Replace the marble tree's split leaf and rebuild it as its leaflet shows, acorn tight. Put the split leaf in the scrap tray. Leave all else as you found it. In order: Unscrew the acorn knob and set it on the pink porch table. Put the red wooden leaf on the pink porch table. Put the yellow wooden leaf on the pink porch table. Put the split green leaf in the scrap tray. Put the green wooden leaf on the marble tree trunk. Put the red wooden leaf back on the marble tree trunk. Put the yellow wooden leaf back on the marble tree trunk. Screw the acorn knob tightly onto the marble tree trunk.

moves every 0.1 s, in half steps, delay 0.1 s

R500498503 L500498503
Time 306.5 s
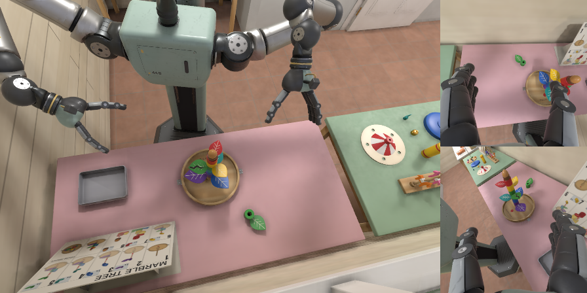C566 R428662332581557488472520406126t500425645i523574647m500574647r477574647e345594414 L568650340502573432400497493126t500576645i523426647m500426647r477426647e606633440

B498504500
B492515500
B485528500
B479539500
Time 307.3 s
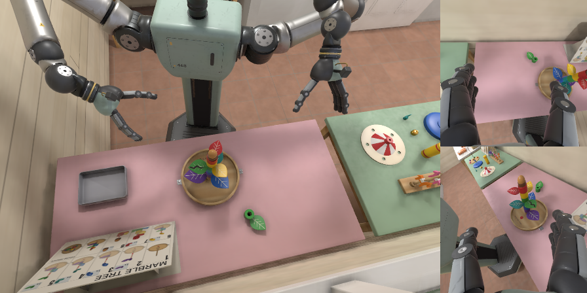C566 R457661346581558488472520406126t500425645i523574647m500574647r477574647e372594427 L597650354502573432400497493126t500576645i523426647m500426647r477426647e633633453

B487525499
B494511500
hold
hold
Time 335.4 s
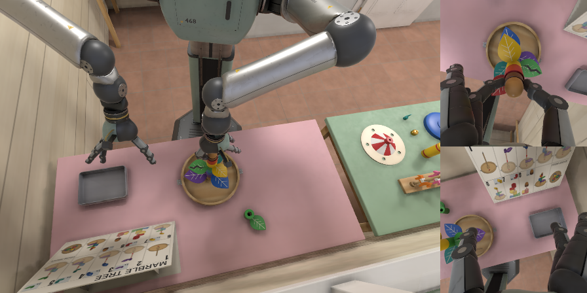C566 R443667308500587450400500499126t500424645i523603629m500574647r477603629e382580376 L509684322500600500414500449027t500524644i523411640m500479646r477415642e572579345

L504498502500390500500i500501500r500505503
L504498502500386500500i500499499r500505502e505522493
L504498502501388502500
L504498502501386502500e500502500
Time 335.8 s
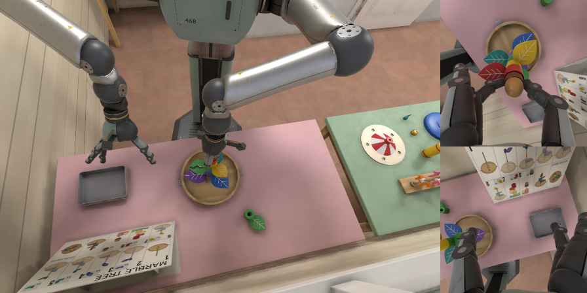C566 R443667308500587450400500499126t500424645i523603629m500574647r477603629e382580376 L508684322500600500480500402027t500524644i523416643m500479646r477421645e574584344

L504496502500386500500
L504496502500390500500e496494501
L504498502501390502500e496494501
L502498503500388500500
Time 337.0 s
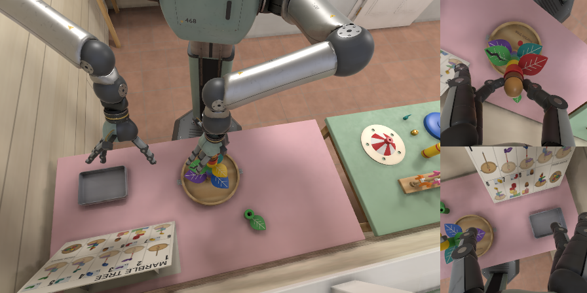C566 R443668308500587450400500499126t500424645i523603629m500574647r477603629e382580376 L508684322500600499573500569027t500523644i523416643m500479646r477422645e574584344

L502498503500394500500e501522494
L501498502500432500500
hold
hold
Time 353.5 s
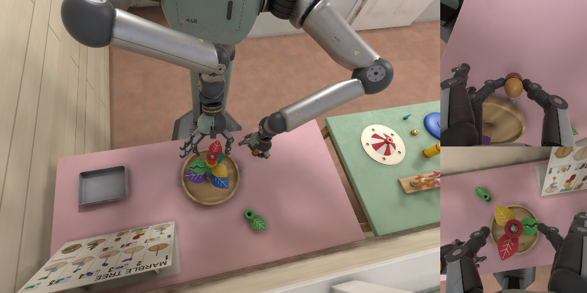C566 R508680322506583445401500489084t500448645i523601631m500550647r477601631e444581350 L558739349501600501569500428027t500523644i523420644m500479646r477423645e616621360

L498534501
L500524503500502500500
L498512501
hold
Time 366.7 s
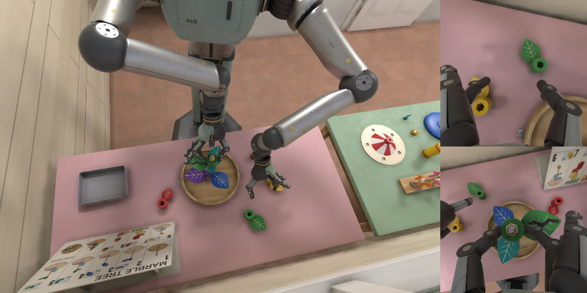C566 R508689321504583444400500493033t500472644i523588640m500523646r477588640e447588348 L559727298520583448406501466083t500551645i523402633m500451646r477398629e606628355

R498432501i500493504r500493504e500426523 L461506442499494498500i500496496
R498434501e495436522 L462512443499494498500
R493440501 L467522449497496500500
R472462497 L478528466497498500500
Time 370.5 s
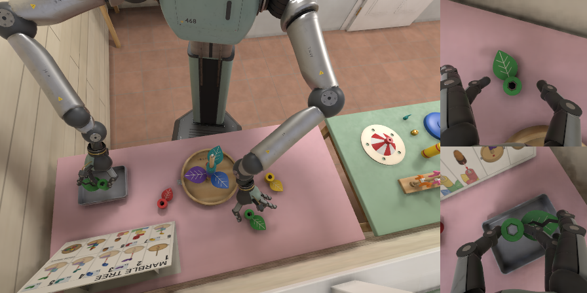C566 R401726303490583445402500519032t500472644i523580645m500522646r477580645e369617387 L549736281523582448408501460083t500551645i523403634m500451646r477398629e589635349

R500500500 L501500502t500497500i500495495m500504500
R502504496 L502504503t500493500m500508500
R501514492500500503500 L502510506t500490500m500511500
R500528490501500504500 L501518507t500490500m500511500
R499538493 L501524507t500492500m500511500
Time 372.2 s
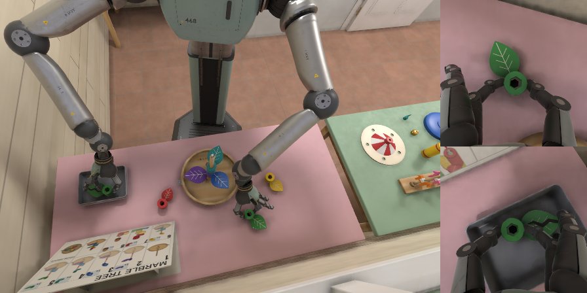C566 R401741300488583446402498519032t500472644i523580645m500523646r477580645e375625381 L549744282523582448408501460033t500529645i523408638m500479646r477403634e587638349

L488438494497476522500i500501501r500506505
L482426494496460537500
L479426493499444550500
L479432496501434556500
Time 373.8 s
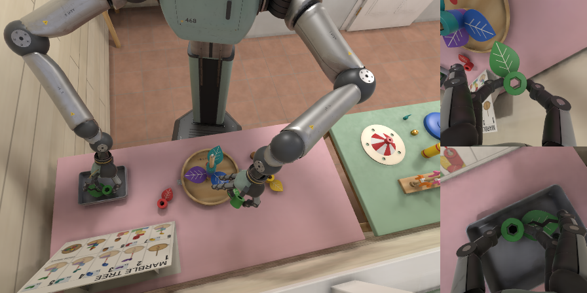C566 R401741300488583446402498519032t500472644i523580645m500522646r477580645e375625381 L530691288478595479584507447032t500528644i523412641m500478646r477413641e601617350

L476448537541420532500e510456503
L476450540544422529500e511462504
L475454546547422527500e512474506
L476456547550422524500e513482507
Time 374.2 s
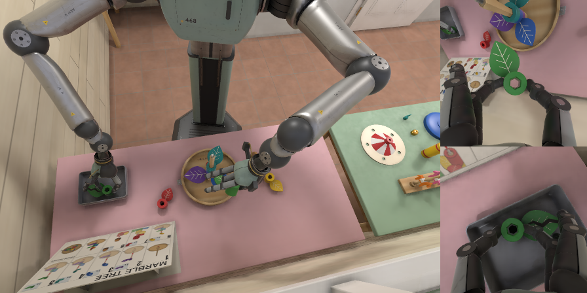C566 R401741300488583446402498519032t500472644i523580645m500523646r477580645e375624380 L524680295466593490593535508032t500528644i523412641m500478646r477413641e604608351

R500502503 L474462551553422522500e513498507
L474470554556424519500
L474480557556428516500
L469490558554434513500
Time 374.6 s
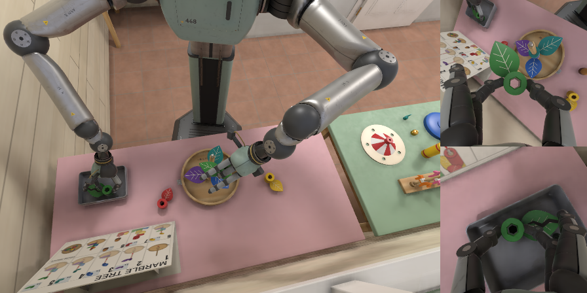C566 R401741300488583446402498519032t500472644i523580645m500522646r477580645e375624380 L518672306454589502564532570032t500528644i523412641m500478646r477413641e608607353

L466506560552442510500
L468518553539458507500
L477522539521476504500
L488518520508492501500
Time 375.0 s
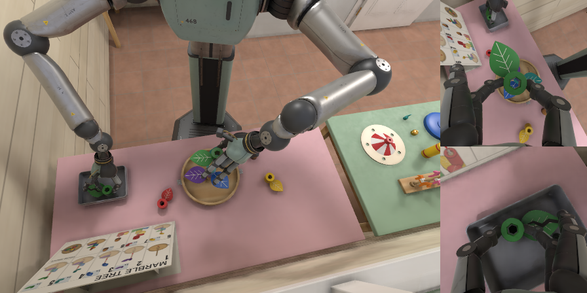C566 R401741300488583446402498519032t500472644i523580645m500523646r477580645e375624380 L511673319445583511526504596032t500528644i523412641m500478646r477413641e610615355

hold
L498502504
L500498503
hold
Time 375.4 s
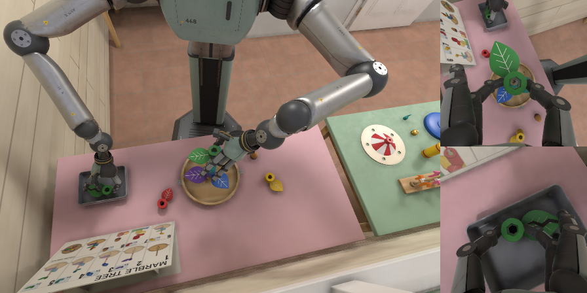C566 R401741300488583446402498519032t500472644i523580645m500523646r477580645e375624380 L509675321444582512523501597032t500528644i523412641m500478646r477413641e610618355

R500502503501502502500t500516495m500474490 L498500501498504501500
R500502503501504502500t500502500m500497500 L495506504498510501500
Rt500499500m500500501 L495514504500512500500
R500504503500502500500m500501500 L497522502500508500500
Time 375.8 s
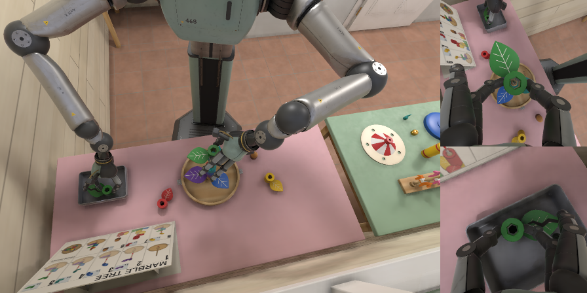C566 R401741300487583446402498520034t500471644i523580645m500523647r477580645e375624380 L509676321444582514526501597032t500528644i523412641m500478646r477413641e609618355

Rt500500499 L498530501
Rt500499500m500500499 L501532502
R502490503t500496500m500503499 L502538503e497510500
R502478503t500491500i500511494m500510499r500511494 L502550503
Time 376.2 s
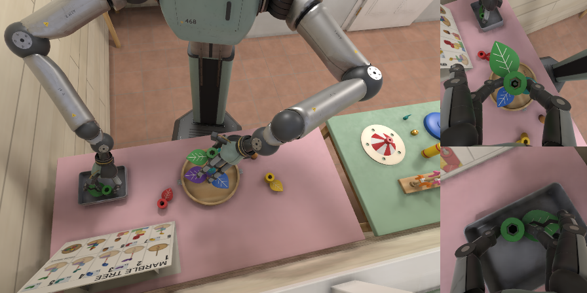C566 R401742300487583446402498521038t500470644i523580645m500525647r477580645e375625380 L508682321445582516530501596032t500528644i523412641m500478646r477413641e608620354

R501462502t500488500i500514492m500514500r500516490 L501558502
R500442500t500487500i500513492m500514500r500517489 L501564502
R509434498t500488500i500510493m500512500r500511492 L501564502
R527440496500498500500t500488500i500508494m500511500r500508493 L501562502
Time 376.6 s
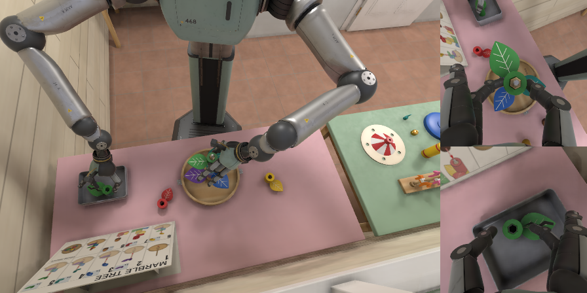C566 R401734301487583446402498521060t500460645i523592638m500538646r477593637e373621382 L508694321445582516530501595032t500528644i523412641m500478646r477413641e607625355

R552452492500494500500t500490500i500507494m500509500r500505495 L501552502
R580466485500490500500t500494500i500505495 L501534502
R599478480500486500500t500498500i500504496r500503498 L501520502
R602490480500486500500i500503498
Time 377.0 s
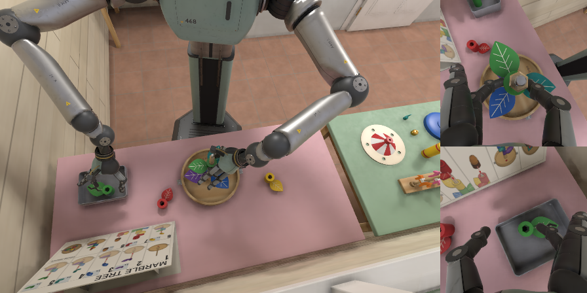C566 R412723298490583445401499517083t500448645i523599633m500549646r477601630e374617379 L508705322445582516530501596032t500528644i523412641m500478646r477413641e606631355

R602498480499488498500i500502498e555506444 L501500502
R605504481499486498500i500504496
R603510482497486500500i500503497
R603518482497486500500
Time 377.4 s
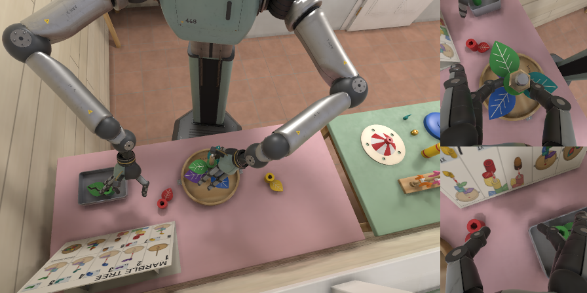C566 R434723293496583444400499507083t500449645i523600631m500550646r477603629e385618368 L508706321445582516530501596032t500528644i523412641m500478646r477413641e606631356

R595526481499488498500
R583536485499490498500
R558542492497492500500
R529536498
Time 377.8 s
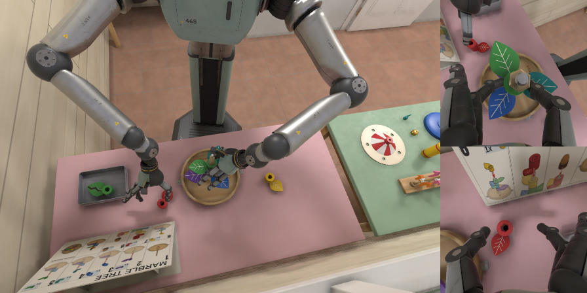C566 R455729289501582443400500498083t500448645i523602629m500550646r477603629e399624359 L508706321445582516530501596032t500528644i523412641m500478646r477413641e606631356

R508522501
R500508503
hold
hold
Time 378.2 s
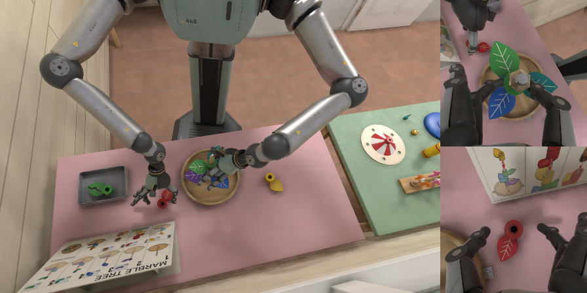C566 R459734288502582443400499496083t500448645i523602629m500550646r477603629e403628358 L508706321445582516529501596032t500528644i523412641m500478646r477413641e606631356

hold
hold
R498500501
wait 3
R500502503t500503500m500496500 L501498502500502500500t500484495m500526490r500499500
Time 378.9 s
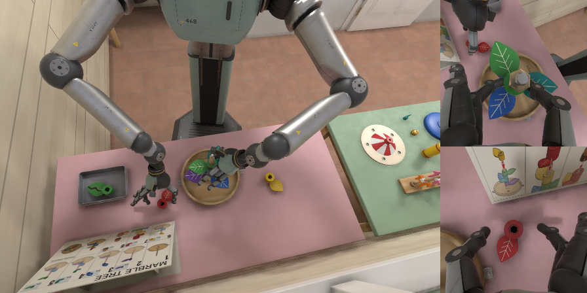C566 R458735288502582443400500496083t500448645i523602629m500550646r477603629e402628358 L508706321445582516529501596032t500528644i523412641m500478646r477413641e606631356

R500506503t500507500m500493500 L501498502500504500500t500498500i500499500m500503500
R501514502t500510500m500490500 Lt500501500m500499500
R501520502t500510500m500489500
R500524503t500508500m500488500 Lt500500499i500500501r500502501
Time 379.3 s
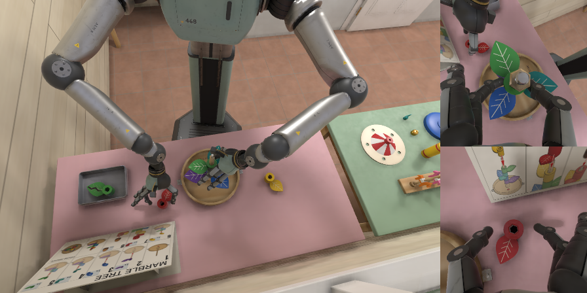C566 R459737288502582443400500496069t500455645i523602629m500542646r477603629e403629358 L508706321445582517531501595037t500530645i523412640m500476647r477412641e605631355

R498522501t500506500m500488500 L500498503t500501500m500500499
R498516501t500507500m500488500 L500486503t500504500i500501501m500497500r500502502
R500510503t500509500m500488500 L500470503t500509500i500494495m500489500r500493495
Rt500511500m500489500 L500444503t500511500i500491493m500485500r500488491
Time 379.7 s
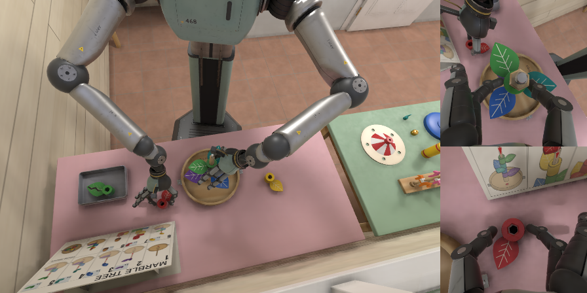C566 R458742288502582443400499496047t500463645i523602629m500528646r477603629e405632358 L509705321445582517531501595041t500533645i523413641m500474646r477414642e605630355

Rt500512500m500495500 L498424504t500512500i500493495m500486500r500489492
Rm500499500 L498412504497504500500t500512500i500490492m500488500r500490492e504454492
Rt500509498i500498502m500483494r500498501 L501408502492510499500t500512500m500489500r500493495
Rt500517494i500495504m500465484r500495504 L505404496476528499500t500510500i500494495m500491500
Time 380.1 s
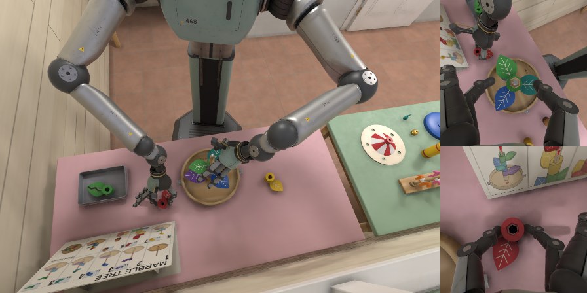C566 R459742288502582443400499496036t500471645i523602629m500525647r477603629e405633358 L509688321445582516533503594070t500545645i523402633m500458647r477401632e607624355

Rt500526489i500494505m500455474r500494505 L509406493458548498500t500506500m500494500
R501492502i500494505m500458476r500494505 L521418488448562496500t500502500r500499499
R500484503t500530488i500494505m500458476r500494505 L533436484444570494500e505434503
R497474505i500493505r500493505 L548464477444572491500e512432511
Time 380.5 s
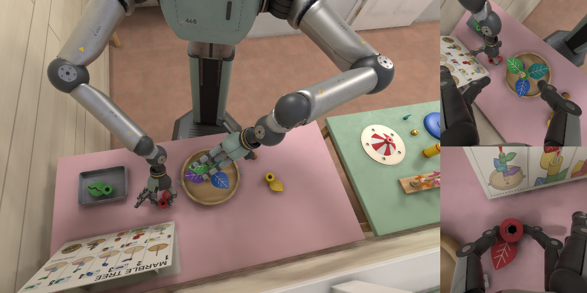C566 R459741288502582443400500496032t500470645i523596634m500521646r477596635e405632358 L512670318452587508565529570084t500552645i523397629m500451647r477398630e609611354

R496464508i500493505r500493505 L561488474444574488500e519448518
R493452513500502500500i500493504r500493504 L565516479449576484500e521476517
R489444522500504500500i500493504r500493504 L562534484449578481500e521490517
R487438526500504500500i500493504r500494503 L560544488451580477500
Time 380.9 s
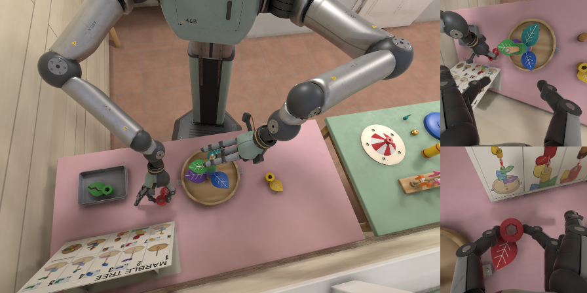C566 R457731291501582442400500497032t500471645i523587641m500521646r477586641e399626359 L527671312462593495593538501084t500552645i523397629m500451647r477398629e615600359

R487436528502504499500i500493504r500494503 L557548495453578476500
R485436530500506500500 L554552500456578474500
R487436528500506500500i500496502r500495502 L551554503459578471500
R487436528501506502500 L551558506461580467500
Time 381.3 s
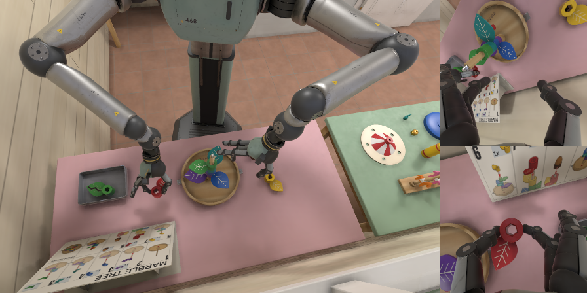C566 R455719297500582442400500500032t500471645i523581644m500521646r477581644e394621361 L538681311472595485582515445084t500552645i523397629m500451647r477398629e619601362

R486436527501506502500 L547558508465580466500
R484436528500506500500 L549558510467580462500
R485436530500506500500 L547558511470580460500
R485438530501506502500i500498500r500499501 L544558514474578457500
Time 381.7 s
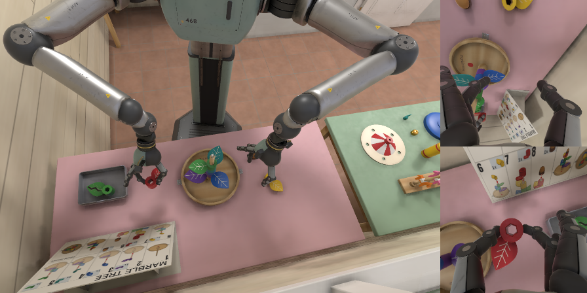C566 R451705303498582442400500504032t500471645i523579645m500521646r477578645e389613364 L549694312484595473535480409084t500552645i523397629m500451647r477398629e622604365

R485436530501506502500e492460503 L542560515475578456500
R485436530500506500500e491458507 L542562518478580453500
R485434530500506500500 L543562519481580451500
R485436530501506502500 L542560520484578448500e499516498
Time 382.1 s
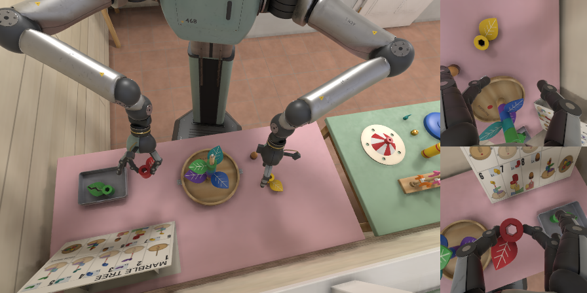C566 R448692309495582443400500508032t500471645i523577645m500521646r477578645e386605367 L559708315496593463469464412084t500552645i523397629m500451647r477398629e624608367

R485436530501506502500 L540562524488576446500e491514492
R486438527500506500500e500444510 L539564523489574445500e491526495
R487444526500506500500e504428512 L537566524492570445500e501544504
R489450522e507432512 L538570526495558453500e507554515
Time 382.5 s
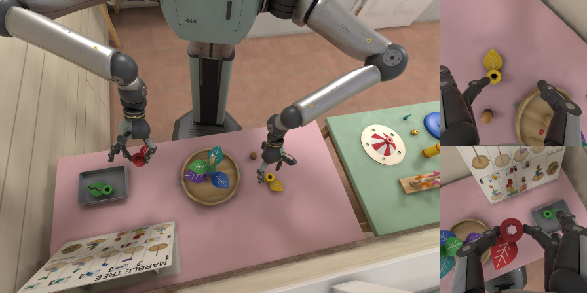C566 R445679315493582443401500512032t500471645i523577645m500521646r477577645e384596369 L568722319509588453416481449084t500552645i523397629m500451647r477398629e624613367

R492462519e502456512 L536570525498540466500e512556521
R494474512e502474509 L524554517498522481500e505540516
R496484508e504480505 L509534508499510493500e498522504
R497492505 L500516503
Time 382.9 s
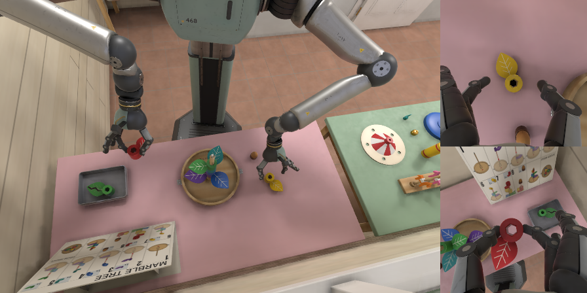C566 R444671318492582443401500513032t500471645i523577645m500521646r477577645e384585372 L574735323515585449404500472084t500552645i523397629m500451647r477398629e625623370

hold
R498498501
hold
hold
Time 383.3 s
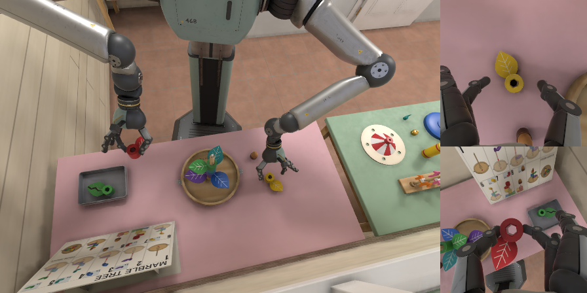C566 R444671318492582443401500513032t500471645i523577645m500521646r477577645e384583373 L574736323515585449404500473084t500552645i523397629m500451647r477398629e625624370

hold
R500498503 L498498501
L497498500
hold
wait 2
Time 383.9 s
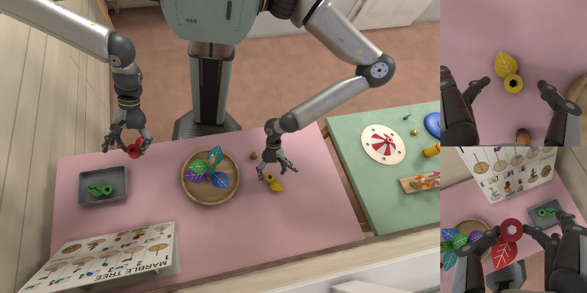C566 R444671318492582443401500513032t500471645i523577645m500521646r477577645e384583373 L574736322514585449404500473084t500552645i523397629m500451647r477398629e625624370

L500502503t500495500m500504500
L500508503t500491500m500507500
L498516504t500488500m500510500
L498524504t500490500m500511500e496520501
L500526503m500512500e495524504
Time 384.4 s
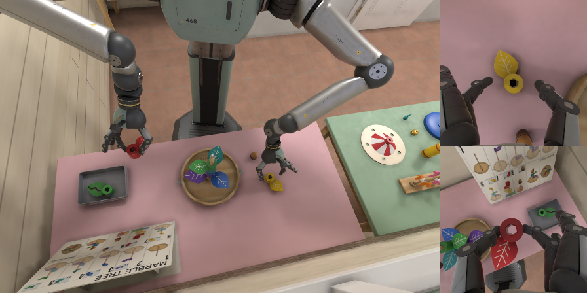C566 R444671318492582443401500513032t500471645i523577645m500521646r477577645e384583373 L574738323514585449404500473071t500545645i523397629m500457647r477398629e624625370

L501526502t500495500m500512500e494522502
L500518503t500493500m500512500e496516501
L500510503t500491500m500512500
Lt500489500m500511500
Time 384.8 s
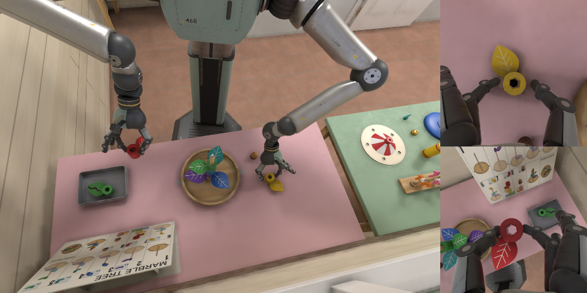C566 R444671318492582443401500513032t500471645i523577645m500521646r477577645e384583373 L574744323515585449404500473050t500538645i523397629m500470647r477398629e624629371

L498500501t500488500m500505500
Rm500458477 Lt500494500m500501500
Lt500491497i500502501m500518493r500503502
Lt500481493i500504504m500535484r500506505
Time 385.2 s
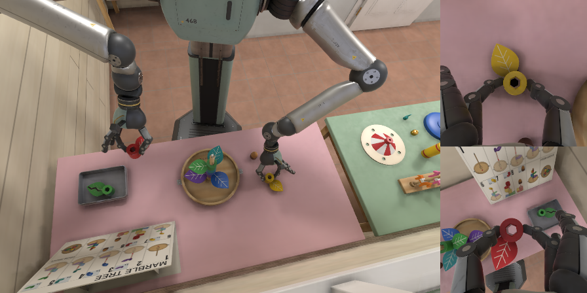C566 R444671318492582443401500513032t500471645i523577645m500521646r477577645e384583373 L573744323514585449404500473036t500529646i523397629m500476647r477398629e624630371

L500498503t500473488i500506505m500544474r500506505
L500486503t500472489i500506505m500542476r500506505
L496472501t500471488i500506505m500542476r500506505
L484452502i500506505r500507505
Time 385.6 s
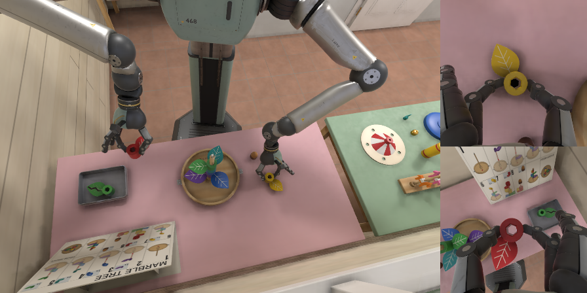C566 R444671318492582443401500513032t500471645i523577645m500521646r477577645e384583373 L574744323514585449404500473032t500529645i523403634m500479646r477404634e624630371

L471436502i500507505r500507504
L460422501i500505503m500543476r500507504
L450414501t500472489i500503502r500507504
L444410501i500503502r500507504e458478447
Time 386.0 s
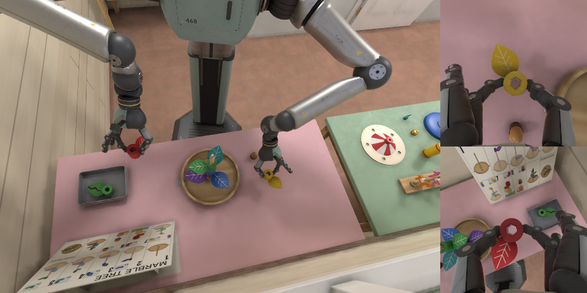C566 R444671318492582443401500513032t500471645i523577645m500521646r477577645e384583373 L568731323514585449404500473032t500529644i523411640m500479646r477412640e624626370

L442410500500500500500i500504503r500507504e440462435
L440412502i500503502e423436423
L440414502i500500499r500504502e409412421
L437414501e400396432
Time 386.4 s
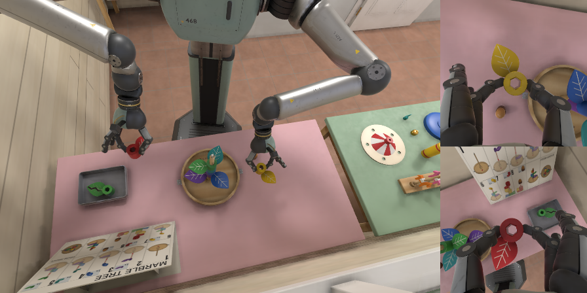C566 R444671318492582443401500513032t500471645i523577645m500521646r477577645e384583373 L556712323513585448403499474032t500529644i523413642m500479646r477420644e613618358

L436414503e395382445
L434420504e397376464
L431422504502500499500e397378483
L427424505e396378498
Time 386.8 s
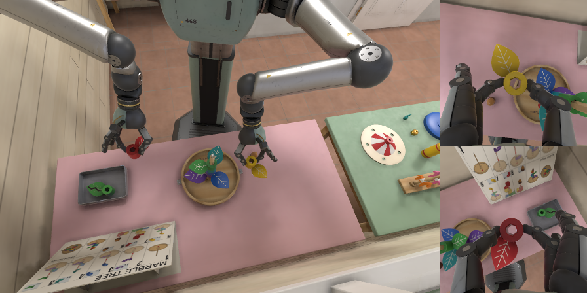C566 R444671318492582443401500513032t500471645i523577645m500521646r477577645e384583373 L543694323514584448404499474032t500529644i523417644m500479646r477422645e592594346

L424426504e394382515
L420436502e404408520
L416444500e409430524
L418464504501502502500e418452522
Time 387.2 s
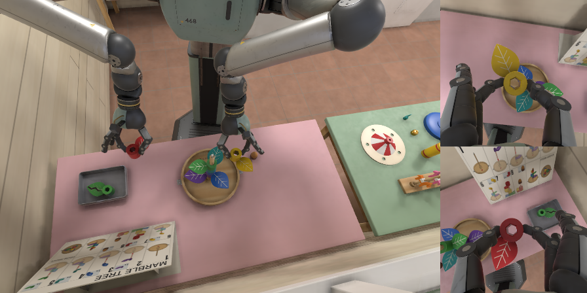C566 R444671318492582443401500513032t500471645i523577645m500521646r477577645e384583373 L526679323514584448404500473032t500529644i523417644m500479646r477422645e569569349

L426482503e429478513
L448498503
L470506501
L488504502
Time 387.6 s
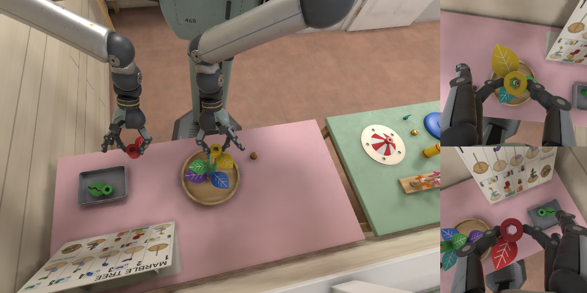C566 R443671318492582443401500513032t500471645i523577645m500521646r477577645e384583373 L511674323514585449403500474032t500529644i523417644m500479646r477422645e553563352

hold
hold
hold
hold
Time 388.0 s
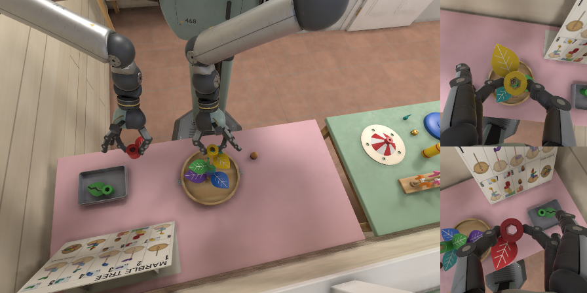C566 R444671318492582443401500513032t500471645i523577645m500521646r477577645e384583373 L509675323514585449403500474032t500529644i523417644m500479646r477422645e552564352

hold
L503500500
L506500501
hold
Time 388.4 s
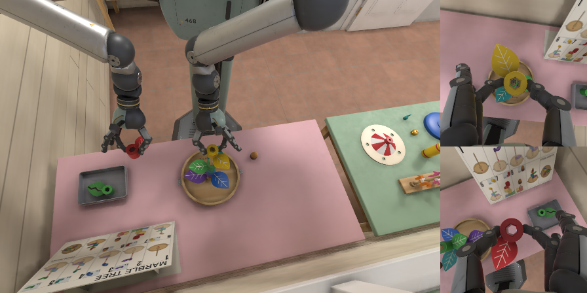C566 R443671318493582443401500513032t500471645i523577645m500521646r477577645e384583373 L509675323514585449403500474032t500529644i523417644m500479646r477422645e552564351

hold
hold
L501504502499504498500
L503512500498510497500
L504522502
